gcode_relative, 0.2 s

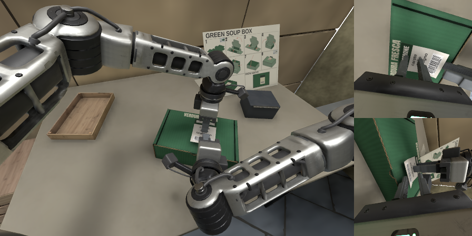R 387 -17 112, 91 2 -42, 42 1 91, 26. L 470 -14 96, 0 0 -100, -100 5 0, 25. Base. Head 11 46. Camera 118 16 479, 69 13 -72, 19 -98 0

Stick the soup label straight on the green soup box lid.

T1 G91 G1 X-4.8 Y-28.9 Z8.1 A-0.7 B2.6 C5.4 S34.9
T2 G91 G1 X0.0 Y0.0 Z0.0 A0.0 B0.0 C0.0 S24.6
